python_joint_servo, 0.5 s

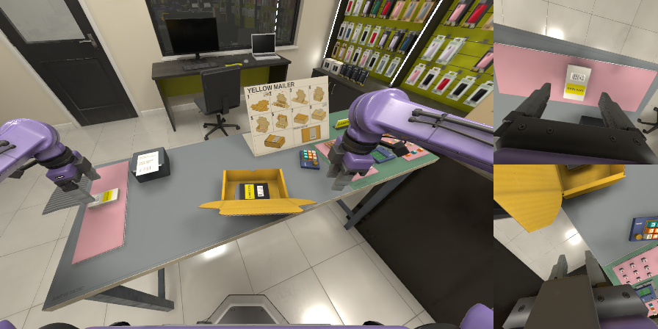R joints 141 61 57 116 -27 -113 -2, 424 -253 163, 0 0 -100, 100 -4 0, 36. L joints 131 83 56 92 -45 -118 -20, 458 518 84, 0 0 -100, 92 39 0, 91. Torso joints 673. Base. Head 0 46. Camera 130 0 531, 70 0 -72, 0 -100 0
right.servo_j([2.458, 1.058, 1.001, 2.024, -0.463, -1.972, -0.029])
right.gripper.move(0.036)
left.servo_j([2.282, 1.455, 0.973, 1.602, -0.793, -2.068, -0.344])
left.gripper.move(0.091)
torso.move(0.673)
base.move(0.000, 0.000, 0.000)
head.move(-0.002, 0.801)

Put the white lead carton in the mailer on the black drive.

left.servo_j([2.188, 1.464, 0.909, 1.617, -0.934, -1.833, -0.462])
left.gripper.move(0.085)
